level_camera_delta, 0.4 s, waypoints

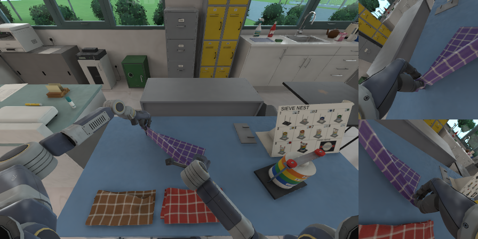R 77 608 281, 0 100 0, 37 0 93, 0, tips 16 45 122, 22 59 126, 4 59 126, -13 51 122, -28 52 109. L -190 564 512, 0 100 0, -71 0 -71, 0, tips 17 -39 126, 22 -52 126, 7 -51 127, -13 -47 122, -28 -49 109. Base. Head 0 44. Camera 1495, 0 70 72, 100 0 0

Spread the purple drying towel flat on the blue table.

R500464500500500500500t504530483i498476489m500488494r500500500l500500500 L500465500500500500501t503457476i497524488m497514493r500500500l500500500 B500500500
